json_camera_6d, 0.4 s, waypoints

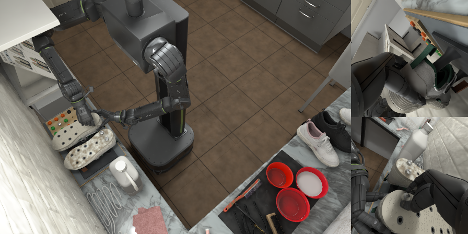R -412 23 1230, 4 45 89, 39 81 -43, 14, tips 13 21 105, 15 56 105, 6 38 58, -9 35 52, -18 34 47. L -428 29 1297, -78 50 -37, 62 69 -38, 66, tips 14 7 104, 18 -70 106, 4 -74 106, -10 -75 102, -23 -74 92. Base. Camera 1271, 0 -49 -87
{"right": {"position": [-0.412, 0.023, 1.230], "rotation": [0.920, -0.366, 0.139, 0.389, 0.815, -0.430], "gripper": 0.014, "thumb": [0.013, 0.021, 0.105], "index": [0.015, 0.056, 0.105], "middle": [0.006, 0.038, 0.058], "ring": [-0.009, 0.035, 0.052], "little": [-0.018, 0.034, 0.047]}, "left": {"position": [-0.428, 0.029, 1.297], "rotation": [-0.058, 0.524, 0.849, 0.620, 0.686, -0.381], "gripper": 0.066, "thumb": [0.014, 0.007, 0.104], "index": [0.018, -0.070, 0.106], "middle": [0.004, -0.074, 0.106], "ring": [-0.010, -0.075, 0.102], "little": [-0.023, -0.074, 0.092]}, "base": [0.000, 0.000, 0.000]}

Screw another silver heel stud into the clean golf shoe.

{"right": {"position": [-0.412, 0.024, 1.230], "rotation": [0.920, -0.366, 0.139, 0.389, 0.815, -0.430], "gripper": 0.000, "thumb": [0.006, 0.032, 0.104], "index": [0.023, 0.044, 0.104], "middle": [0.006, 0.038, 0.058], "ring": [-0.009, 0.035, 0.052], "little": [-0.018, 0.034, 0.047]}, "left": {"position": [-0.429, 0.029, 1.296], "rotation": [-0.058, 0.525, 0.849, 0.620, 0.686, -0.382], "gripper": 0.051, "thumb": [0.011, -0.026, 0.106], "index": [0.018, -0.050, 0.102], "middle": [0.004, -0.059, 0.103], "ring": [-0.009, -0.070, 0.102], "little": [-0.023, -0.074, 0.092]}, "base": [0.000, 0.000, 0.000]}
